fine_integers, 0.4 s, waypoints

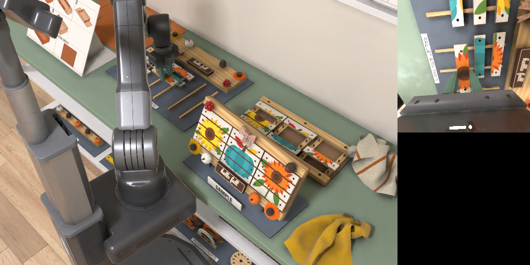R 424 406 75, 1 -1 -100, 99 11 1, 27. Base. Camera -300 -776 1229, 40 55 -73, 79 -61 -2
42388,40620,7507,20907,23284,-21,2687,0,0,0

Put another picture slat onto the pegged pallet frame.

47164,27142,8524,20833,23399,-18,0,-1,-3,1
